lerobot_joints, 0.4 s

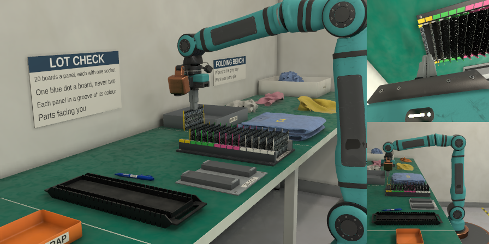R joints -13 0 102 0 78 -95, 640 137 151, -1 0 -100, -95 -31 1, 0. Camera -524 1111 407, 77 -61 -20, -63 -78 -3
{"j1.pos": -13.3, "j2.pos": 0.4, "j3.pos": 102.4, "j4.pos": 0.0, "j5.pos": 77.5, "j6.pos": -95.1, "grip.pos": 0}

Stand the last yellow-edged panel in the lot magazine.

{"j1.pos": -13.2, "j2.pos": 0.4, "j3.pos": 103.5, "j4.pos": 0.2, "j5.pos": 75.8, "j6.pos": -95.2, "grip.pos": 0}
